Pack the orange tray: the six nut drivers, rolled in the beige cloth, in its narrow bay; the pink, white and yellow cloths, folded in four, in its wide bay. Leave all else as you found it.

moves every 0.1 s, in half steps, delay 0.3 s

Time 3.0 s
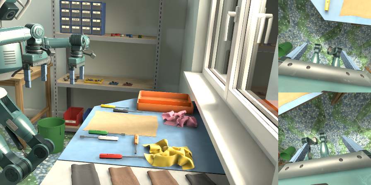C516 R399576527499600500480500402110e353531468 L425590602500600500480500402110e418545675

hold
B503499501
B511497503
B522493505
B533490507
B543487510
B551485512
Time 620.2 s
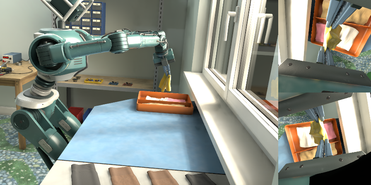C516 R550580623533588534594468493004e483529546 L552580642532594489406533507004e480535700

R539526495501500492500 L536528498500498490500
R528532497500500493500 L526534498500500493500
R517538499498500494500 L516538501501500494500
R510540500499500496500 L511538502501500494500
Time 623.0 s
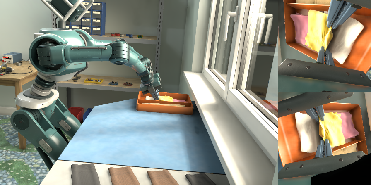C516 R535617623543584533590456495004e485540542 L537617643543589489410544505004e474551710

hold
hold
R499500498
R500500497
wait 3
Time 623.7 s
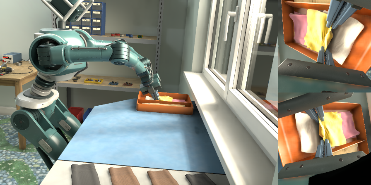C516 R535618624543584533590456494004e485540542 L537618643543590489410544505004e474552710

R494500499 L496500501
R490500500 L491500502
R489500498 L488500501
R489500498500500500510 L488500501500500500510
R490498500501500504506 L491498502501500504506
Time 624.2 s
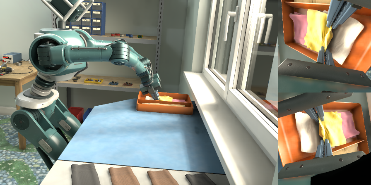C516 R535618623543584534590456494004e485540541 L536618643543590489410544505004e474552710

R491496502499500508515 L491496502502500509512
R491496502500500513500 L490496500500500513500
R488496501502500516514e500496500 L487498500499500516514
R487498500502500519500 L487500500502500519500
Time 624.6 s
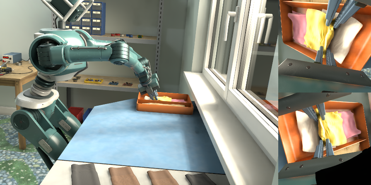C516 R532618623542584534590458494014e485540541 L534618643542590490410543505010e473552711

R486500501501500517500 L484500499502502519500
R481502502502500516500 L480500500502502516500
R477500503501498514500 L477500500501500514500
R474500502500498513500 L476500501500500513500
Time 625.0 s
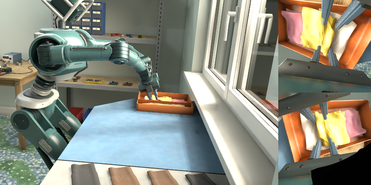C516 R530617623532588534595468494026e485540541 L532617643531594490405532505025e474550710

R477500503500500510500 L477500503500500510500
R478500501500500507500 L480498503500500507500
R481494502501500504500 L481494502501500504500e496488505
R486480501 L486480501
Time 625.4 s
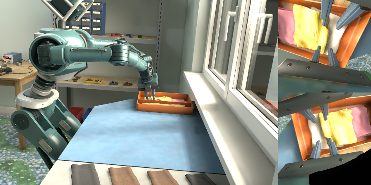C516 R526617624523591535597478494026e485541540 L527617643522597491403522506025e474550709

R490460500e498470497 L490460500
R497440500e495460494 L496440501
R500424500500500500504e494460492 L500426500500500500505
R503416500e492460493 L504416499
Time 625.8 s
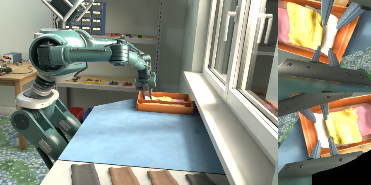C516 R521615624518592535598483494026e484540538 L523615644517598491402517506025e473548710

R506412501500500500506e492462496 L507412500500500500510
R510414500e492464499 L509414498
R512424499e493470500 L512424499
R507456500e496484501 L507456500
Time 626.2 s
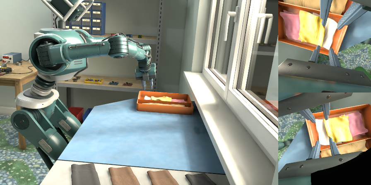C516 R521599624518592535598483494030e483531537 L523600644517598491402518506030e473541711

R503486500e498494501 L502486499
hold
hold
hold
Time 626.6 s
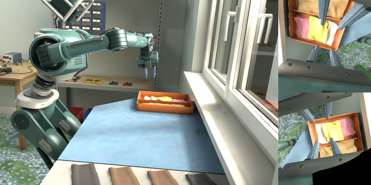C516 R523584624519592535598482494036e481525537 L525584644517598491402518506036e473535710

hold
R500502500
L500502500
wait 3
R485492477498504501507 L488492507500498500507
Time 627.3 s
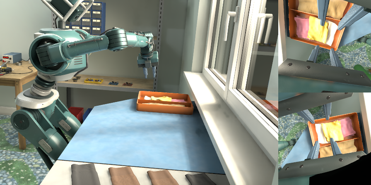C516 R523584624519592535598482494036e481525537 L525584644517598491402518506036e473535710

R468484451495506504515 L474486512501496502514
R461480442494508502500 L465482514501496502500
R461484442494508502510e477468450 L465484514500496500508
R460484440494508502500 L465484514500496500500
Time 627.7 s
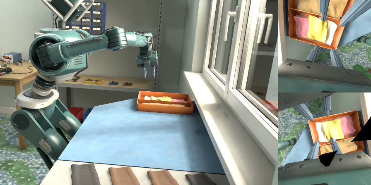C516 R522584622518592534598483493038e481524535 L524584644517598491402518505040e472535711

R460482440494510502508 L464484512501496502508
R461484439492510503500 L464484509501496502500
R460488438494508505507 L463486508501496502508
R459490436494510505500 L459488506501494502500
